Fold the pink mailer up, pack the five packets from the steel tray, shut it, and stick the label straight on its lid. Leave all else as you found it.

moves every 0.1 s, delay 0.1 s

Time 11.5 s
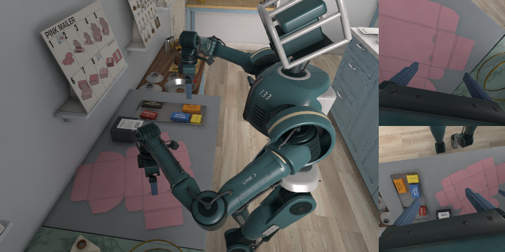C538 R502642489502600496494497400110e529619554 L468685404500600500516500401110e512643346

R508507481490505491500e500505500
R511506477488506489500e501504501
R513505473487508487500e500506500
R514504469485511484500e499509498 L500500500
R515500466483513481500e501510500
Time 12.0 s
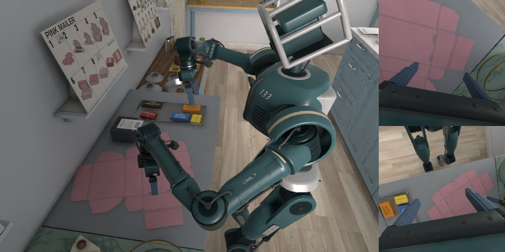C538 R507645477520594474479478405110e528622553 L468685404500600500516500401110e512643346

R515496464483515477500e501510500 Le500503502
R513491463483517474500e501511500
R509486461482520470500e501513499
R504481461483522466500e501513499
R496477463484523462500e502514500
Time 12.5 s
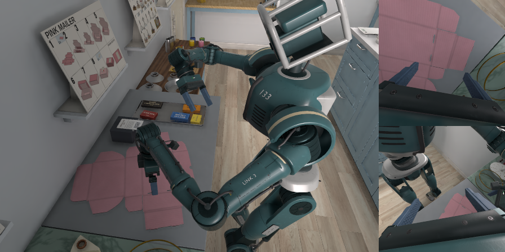C538 R514640456544562435436471429110e528628552 L467685404500600500516500401110e512644346

R486474466484525459500e502516498
R475474469486526456500e503514500
R464477474487527454500e502514498
R452483478488527452500e501516496
R443491483489527451500e500515495
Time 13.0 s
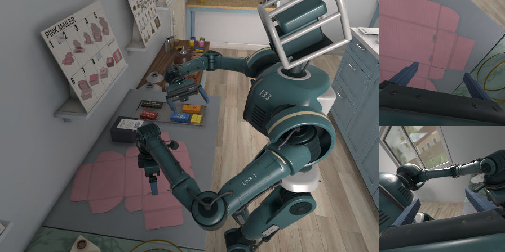C538 R500627439531504405408526471110e528635551 L468685404500600500516500401110e512644346

R436502488490527452500e499514493
R432514492492527454500e498513492
R433526495494527455500e496512490
R436536498496527457500e494511488
R441544500497526458500e492509486
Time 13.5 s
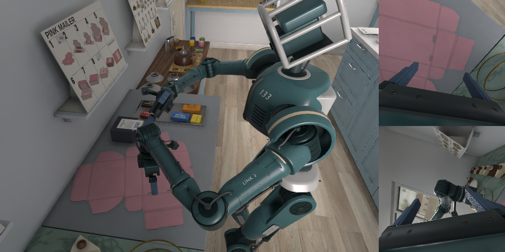C538 R465634435473485405456590498110e527642547 L468685404500600500516500401110e512644346

R447549503498525459500
R455552506500525460500
R463553508500525460500
R471552510498525459500
R479549512497525460500
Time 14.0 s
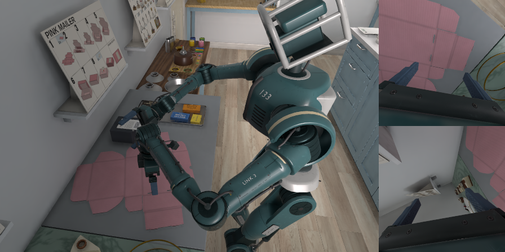C538 R440661438433521428532595497110e522646538 L468685404500600500516500401110e512644346

R486544515496526461500e490499483
R493537517496527462500e490496485
R499531520496528463500e490495486
R504526522496528465500e492494488
R508520525497528468500e493493491
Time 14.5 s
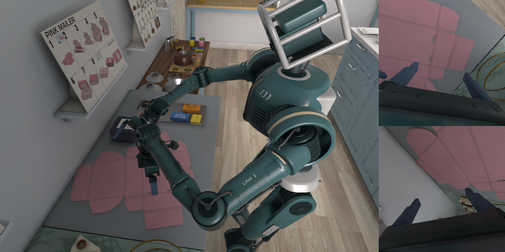C538 R435683447437566459577548459110e517646530 L468685404500600500516500401110e512644346

R512515527499528471500e494492493
R514511528500527473500e495492495
R515506528500526476500e495491497
R516502528502524478500e496491498
R516499527503522480500e497491499
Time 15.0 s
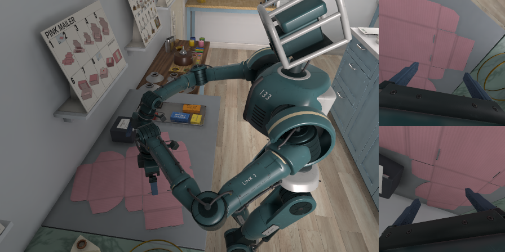C538 R443689462464592483560509420110e514642527 L468685404500600500516500401110e512644346

R516497525503520483500e498492501
R515495524503518485500e499494502
R514494521503516487500e498493501
R512494517503514489500
R510495514503511491500
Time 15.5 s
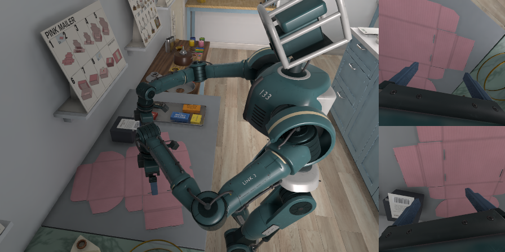C538 R451687474489599496529499404110e513638527 L468685404500600500516500401110e512644346

R508495512503508493500
R507496509502506494500
R504497505501504496500
R502499502
hold
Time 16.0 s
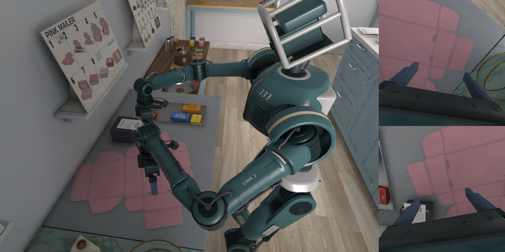C538 R455685479500600500516500401110e512636528 L468685404500600500516500401110e512644346

R500500500
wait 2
R501515501500500500460 L500515501500499500460
R502530502500500500460 L500530501500500500460
R502536504500500500460 L501535501500500499460
R502534504500500500460 L501534502500500500460
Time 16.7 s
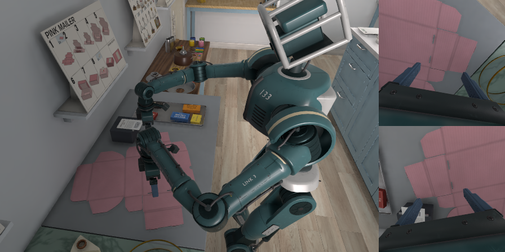C538 R456691479500600500517500401097e513639528 L468691404500600500516500401096e513647347

R502534503500500500460 L500534502500500500460
R502533501500500501465 L500534501500501500466
R501531501 L500531501
R501527500e501508496 L500526500
R500520500 L500520500
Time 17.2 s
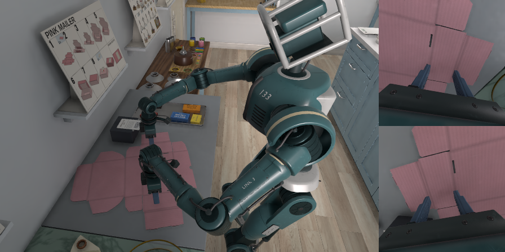C538 R456710481500600500516500401052e516647527 L468710405501600500516500401051e516654349

R500513500500500500500 L501514500
R500507500 L500507500
hold
hold
L500503500
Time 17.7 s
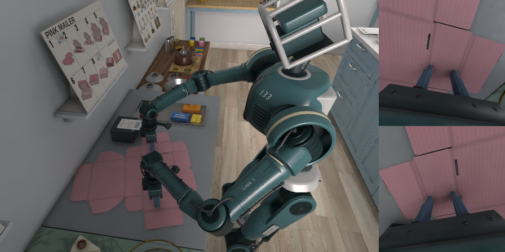C538 R456716481500600500516500401044e516649525 L468716405500600500515500401044e517657350

L500505500
L500506500500499500500
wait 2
R512502501500503499500 L503504500500503500500
R524502502500506499500 L507503500500505500500e501497495
R528502503501507500500 L511502500500506499500
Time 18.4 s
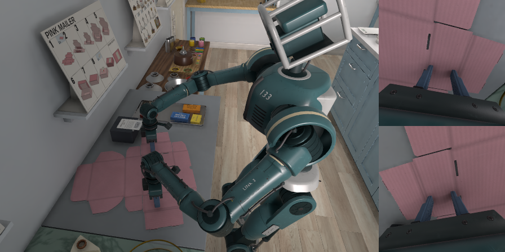C538 R458716481500600500514500401044e517649527 L468716405499600500514500401044e517657349

R529502503501507500500 L511502500500507499500
R529502503500507499500 L510502500500507499500
R528502503500507499500 L510502501500507499500
R528502502500507499500 L511502501500507500500
R525499502500506499500 L510499501500507500500
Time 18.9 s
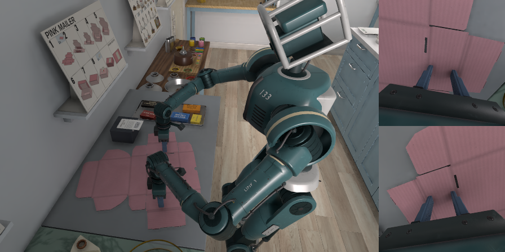C538 R473716482499600500501500400044e524652537 L473716405500600500501500400044e518656346

R512486503 L501486499
R494471504499501500500 L490471498501501499500
R477470506497500500500e491482501 L477470495503500499500
R467478510496500500500e489485496 L466478492504500500500
R462482512496500500500 L462482492504500500500
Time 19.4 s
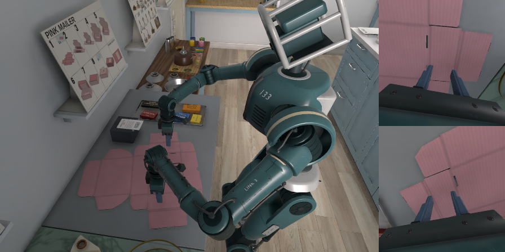C538 R475707484500600498495498400044e525648542 L470707404500600502495502400044e517652345

R465483511496500500500 L464483493503500500500
R478489507 L478489495502500500500
hold
hold
R500500500
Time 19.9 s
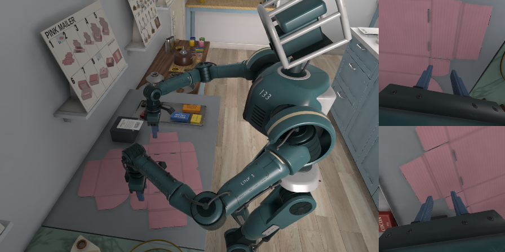C538 R461700489500600492495492400044e521644538 L456700401501600508495508400044e513648349

hold
hold
hold
L500501500
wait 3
R491506499499498506500 L500506497500497506500
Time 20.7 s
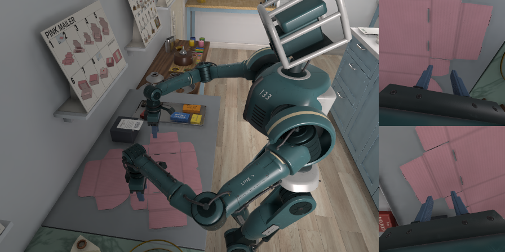C538 R461700489500600493495493400044e521644539 L456701401501600507495507400044e513648349

R481512498498495511500 L500512493501493511500
R478513497498494513500 L500514492502492513500
R479514496498495513500 L499513493502492513500
R482518497498495512500 L499516494501493512500
R485521498499496510500 L500520495501494510500
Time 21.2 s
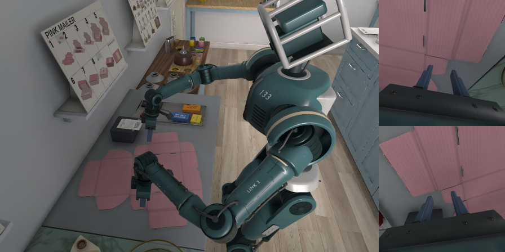C538 R452706488482598490505490401044e522647538 L456706398481598508505509401044e519652341

R492522499499498506500 L501522497501497506500
R500519500 L502521499
R509511502500501500500 L505513501
R517504502500503500500 L507504502
R521502503500505500500e510498515 L508503502500503499500
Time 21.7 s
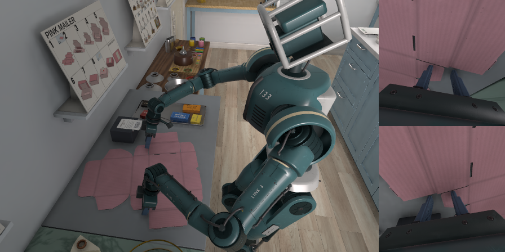C538 R450715487473596488509490401044e525652538 L457715397471595508509511401044e524656339

R522502504500506499500e510498514 L507503503500505499500e500497497
R522502504500506499500 L506503503500506499500
R522502503500505499500 L507503504501507498500
R522502503500505499500 L507503505501507498500
R519501503500506498500 L506502505500506498500
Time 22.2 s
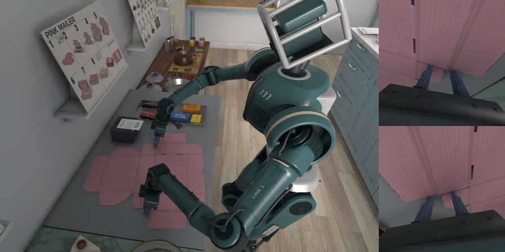C538 R461715489471595491500490400044e531652545 L459715398472595510500510401044e525655337

R506498502500504495500 L499499505500504495500
R493494500500500491500 L491495504500502491500
R487493499500499489500 L487493502499501488500
R489495499501499487500 L489495501498501487500
R491496499501499486500 L491496502498501487500
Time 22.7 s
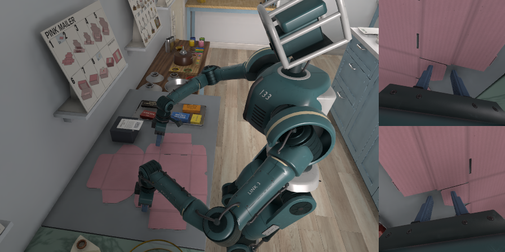C538 R462713490482598492494491401044e528651543 L457714399484598510494509401044e520654343

R491496499501499488500 L492496502498501488500
R495498500501499493500 L495497501498501493500
L499499500499500498500
hold
L500500500
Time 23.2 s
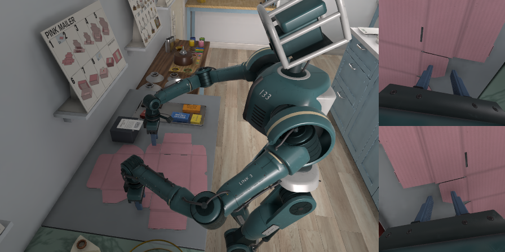C538 R459712489500600493495493400044e521649535 L454713400501600507494507400044e513651352

R499501500 L499501500
R499505498 L500505500
R499509496 L500509500
R499511496 L500511499
R498510496 L500510499500499500500
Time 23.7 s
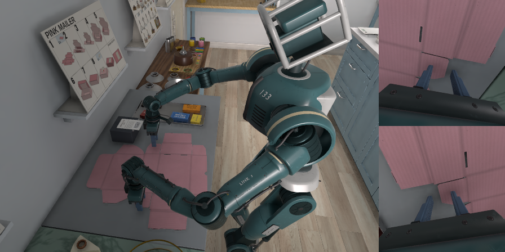C538 R459714489500600493495493400044e521650534 L454715400500600507494507400044e513652352

R499506498 L500506500
hold
hold
R499503489 L500503511
R499502480 L500503520
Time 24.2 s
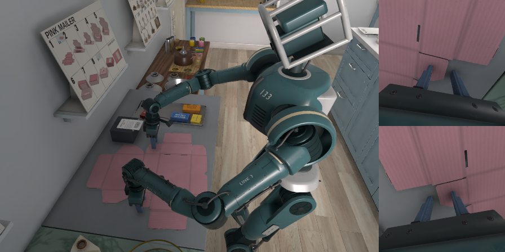C538 R459716488499600494494494400044e521651533 L454717400500600507495507400044e513653353

R500502482 L501502518
R500501492 L501501510
R500497492 L501497510
R500492492 L501492510
R500488491 L501488510
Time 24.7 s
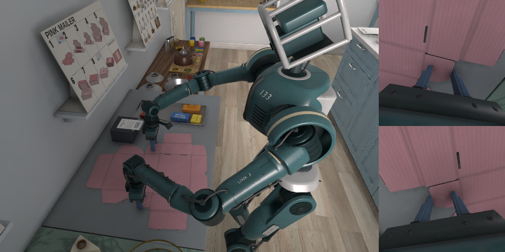C538 R458716484500600495494495400045e519651530 L454716403500600505496505400046e512653355

R500486490 L501486510
R500486489e497493500 L501486511
R500487488e497493500 L501488511
R500490490 L501491509
R500494494 L501494506
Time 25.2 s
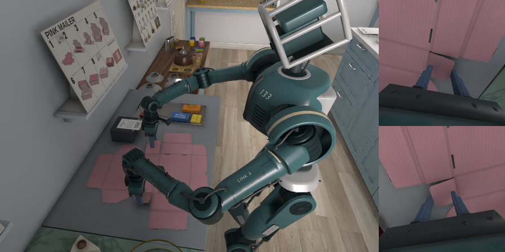C538 R458709483499600495494495400045e518648531 L454710405500600505496505400045e511651355

R501500504495500500500 L500499496504501499500
R501506513494500500500 L500506487505500499500
R501517515494500500500 L500517485506500500500
R500523509493500500500 L499524491507500500500e508507492
R500518499494500500500 L500518502506500500500
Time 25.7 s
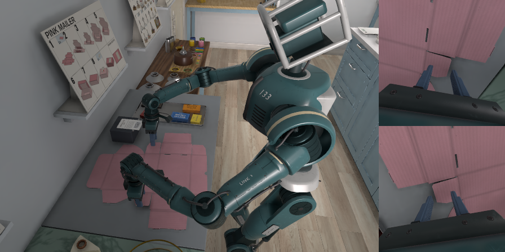C538 R458711486499599488494488401044e521649534 L454711401501599512495512401044e513652351

R499506490495500501500 L500505510505500500500
R499500486495500501500 L501500515506500500500
R499498487494500500500 L501498512506500499500
R500494489490500500500 L501494511510500499500
R500488487485499501500 L501488513515501499500
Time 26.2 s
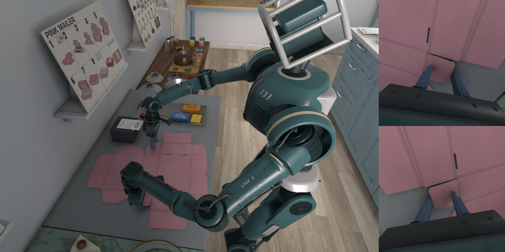C538 R458715484499598479494479402045e522652534 L454715404501598521496521402045e515654351

R500482482483499501500 L501482519517501500500
R500480476484499501500 L502480524516501500500
R500483477 L502483522
R499484479498500500500 L501484520502500500500
R499486478 L501486523
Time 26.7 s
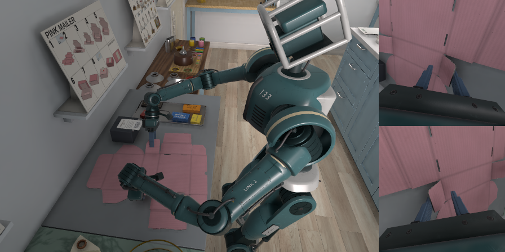C538 R458706476498591458495458409044e525653537 L454707411502591542495542409044e516655349

R499491477 L501491524
R498496476e491497487 L501496524
R498501476e491498486 L501501524
R499507477 L501507523
R500509481501500500500 L501509519499500500500
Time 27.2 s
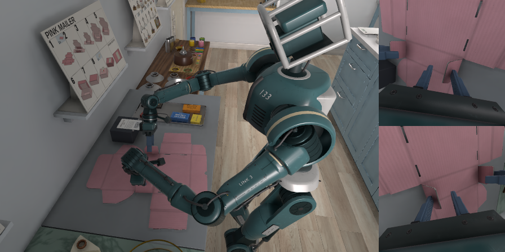C538 R457702463498591458495458409044e520652530 L455703424502591542495542410044e513655356

R500503500507500500500 L500502500493500500500
R500495520514500499500 L498495480486500500500
R500501527518500497500 L497501472482500499500
R498512525519499494500 L495512475480501496500
R495518521519498489500 L492518480480501491500
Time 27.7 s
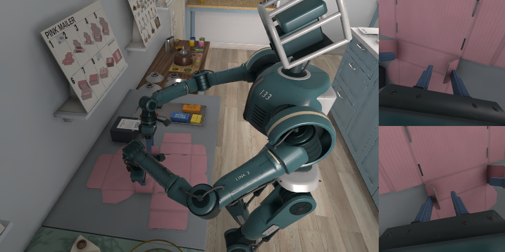C538 R457704466500597475494475403044e516649526 L454705422503597525495525403044e510652360

R493516517518498486500 L491516485481502488500
R495509509511499490500 L494509491488501491500
R498503503504500497500 L499502497495500497500
L501500499
hold
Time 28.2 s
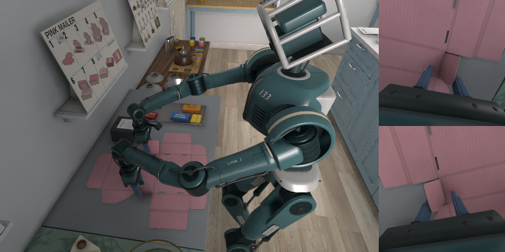C538 R455711473517598499494500400044e510645511 L451711415518598499495500400044e504647375

R500500500
R500500500500500500460 L500500500500500500460
R500500500500500500460 L500500500500500500460
R500500499500500500460 L500500500501500500460
L500500500501500500467
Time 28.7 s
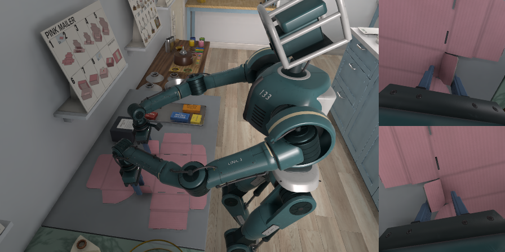C538 R455710473517599499494500400044e510645511 L452711415517598499495499400033e504647375

R500500500 L500500500
R500500500500500500462
hold
hold
hold
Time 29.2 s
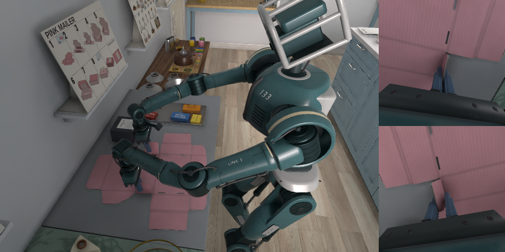C538 R455710473517599499494500400011e510645511 L452711415517598499495500400002e504647375

L500501498499500500500
L500500498499500501500
R501498502501500507500 L501498499499500508500
R504494501502499516500 L503495500500500517500e508503464
R507493500502499523500 L506493500501500523500
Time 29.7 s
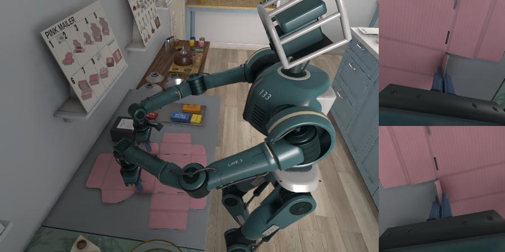C538 R455710472513599499495500400002e511646514 L452710415513599500496500400002e505648372

R508492500501499526500 L508493500501500527500
R510493500501499529500e518502539 L510493499501500529500
R511493500501499531500 L511494500502500531500
R512495500501499531500 L513495500502500532500
R513496500501499531500 L513497500502500532500
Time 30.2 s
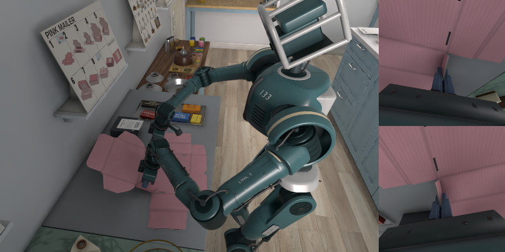C538 R460705472462592502495500400002e520648535 L456705415462593501496500400002e514651350

R513498500501499531500 L513498500502500531500
R512499500501499529500 L513499500502500530500
R511500500501500526500e516518503 L512500501503500527500e520518493
R511501499501500523500e513517499 L511501501502500524500e517516497
R508501499501500517500e509513498 L508501501502500517500e512512500
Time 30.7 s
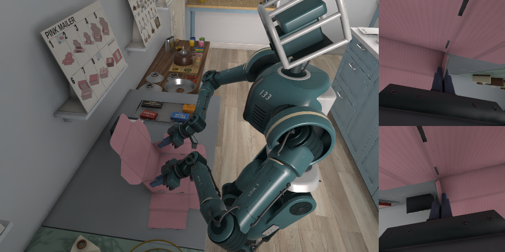C538 R466703473418557504495500400002e531657541 L463704415418557504495500400002e525661341

L504501502502500509500
R496501500500500494500 L497501502501500495500
R491501501499500481500 L491500502500500481500
R487502501499499472500 L487502501499500472500
R485504501499499468500 L486504501499500468500e476478509
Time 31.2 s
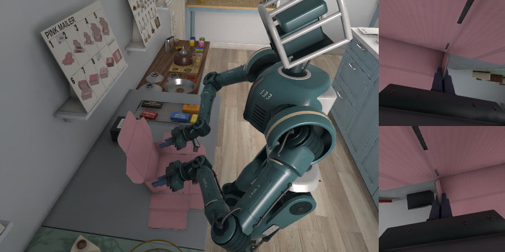C538 R467703473417556504495500400002e531658541 L463704415417556503496499400002e526661342

R486506501500500466500 L486507501499500466500e474477514
R487508502500501466500 L486509501498500466500
R488510502499500466500 L487511501498500466500
R488511502499500467500 L488512501498500467500
R490512501500500470500 L490512501498500470500
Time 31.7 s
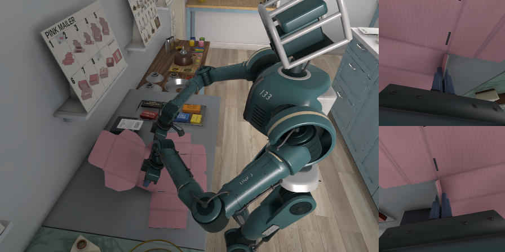C538 R459705473467594501495500400002e520647534 L456705416467594501495500400002e512650352

R492511501500500474500 L492512500498500474500
R495510501500500480500 L494510500499500480500
R497506500500500490500 L497506500500500490500
L499503500500500498500
R500502500
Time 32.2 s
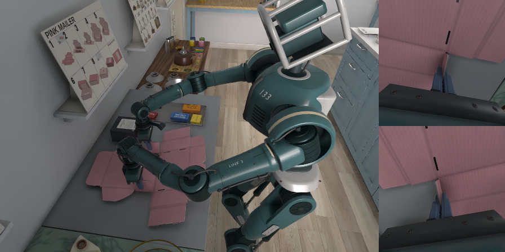C538 R455709473511599499495500400002e511645516 L452710416511599500495501400002e505647371

hold
R501502500500500500540
R502500500500500500540
R509497501499500501540
R527491505495500501540e512500537
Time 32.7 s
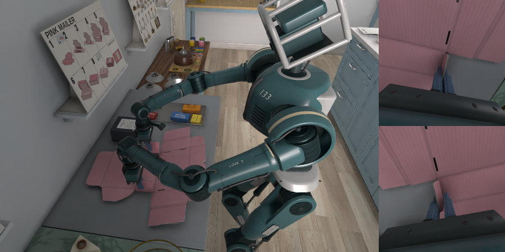C538 R456709473511599499495500400015e511645516 L452710416511599500495500400002e505647371

R541487510491500500540
R540486522487502498540
R531488533483503495538
R522491542480504493500
R516493547478505492500
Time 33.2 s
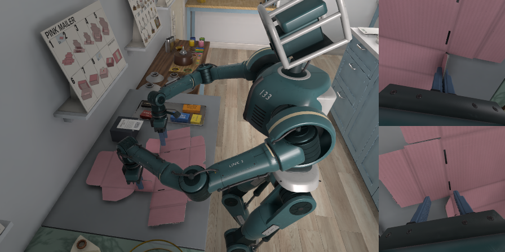C538 R473703482512597480493480402060e524646541 L452710416511599500495501400002e505647371

R514493549478505492500
R513496543480504492500
R513508523485503494500
R512520503491502497500
R508520488497501498500
